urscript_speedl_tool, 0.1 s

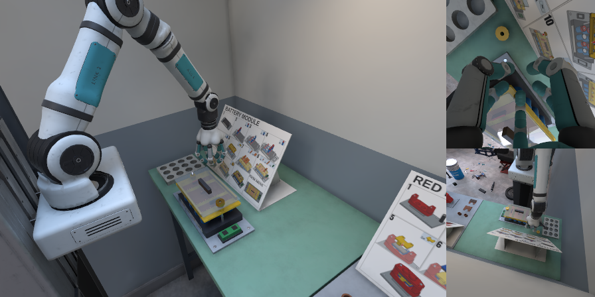R -97 536 869, -4 100 4, 56 6 -82, 39, tips 0 -28 147, 26 -8 147, 16 22 147, -16 22 147, -26 -8 147. Base. Camera 656, -5 49 87, 100 10 0

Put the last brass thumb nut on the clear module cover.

speedl(in_tool([0.019, -0.137, 0.156, 0.06, 0.05, -1.21]), a=5)
rq_move(192)
set_thumb([0.000, 0.000, 0.000])
set_index([0.000, 0.000, 0.000])
set_middle([0.000, 0.000, 0.000])
set_ring([0.000, 0.000, 0.000])
set_little([0.000, 0.000, 0.000])
set_base([0.000, 0.000, 0.00])
